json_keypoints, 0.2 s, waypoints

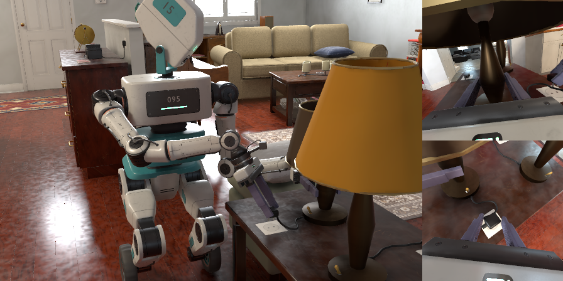R 559 200 64, 36 39 -85, 74 -68 0, 53. L 560 403 94, 99 -13 -5, -13 -99 0, 69. Camera 1714 -391 697, -90 31 -30, 33 94 -3
{"right": {"points": [516.1, 152.7, 166.0, 532.5, 224.0, 64.2, 586.0, 175.0, 64.4]}, "left": {"points": [440.8, 418.9, 100.4, 553.8, 359.1, 93.9, 565.5, 447.1, 94.1]}}

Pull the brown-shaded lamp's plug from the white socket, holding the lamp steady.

{"right": {"points": [487.9, 162.8, 166.2, 507.8, 230.6, 64.2, 554.1, 188.0, 64.4]}, "left": {"points": [440.7, 419.5, 101.1, 554.5, 366.0, 94.4, 564.4, 441.9, 94.2]}}
